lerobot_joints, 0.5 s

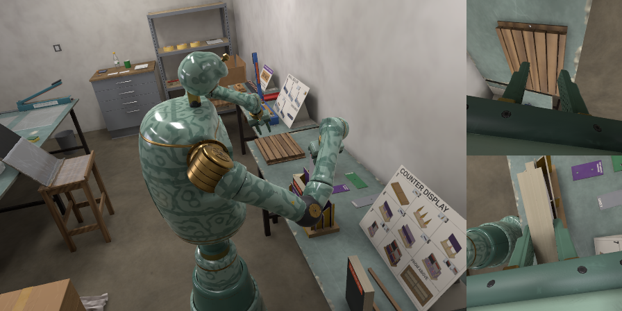R joints 53 10 -39 97 107 -125 14, 459 9 287, 0 52 -86, 100 0 0, 26. L joints 55 94 -72 116 80 -73 -50, 374 523 208, 30 25 -92, -93 26 -24, 40. Torso joints 440. Base. Camera 25 -987 933, 9 87 -48, 98 -18 -13
{"right_j1.pos": 52.7, "right_j2.pos": 9.9, "right_j3.pos": -38.5, "right_j4.pos": 96.6, "right_j5.pos": 107.3, "right_j6.pos": -125.2, "right_j7.pos": 13.6, "right_grip.pos": 24, "left_j1.pos": 55.5, "left_j2.pos": 93.7, "left_j3.pos": -72.5, "left_j4.pos": 116.2, "left_j5.pos": 79.8, "left_j6.pos": -73.4, "left_j7.pos": -49.6, "left_grip.pos": 36, "t1.pos": 439.9, "forward.pos": 0.0, "left.pos": 0.0, "turn_left.pos": 0.0}

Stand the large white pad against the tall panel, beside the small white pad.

{"right_j1.pos": 52.1, "right_j2.pos": 8.8, "right_j3.pos": -38.4, "right_j4.pos": 94.2, "right_j5.pos": 105.2, "right_j6.pos": -124.4, "right_j7.pos": 11.2, "right_grip.pos": 0, "left_j1.pos": 55.5, "left_j2.pos": 93.7, "left_j3.pos": -72.5, "left_j4.pos": 116.2, "left_j5.pos": 79.8, "left_j6.pos": -73.3, "left_j7.pos": -49.6, "left_grip.pos": 36, "t1.pos": 440.0, "forward.pos": 0.0, "left.pos": 0.0, "turn_left.pos": 0.0}
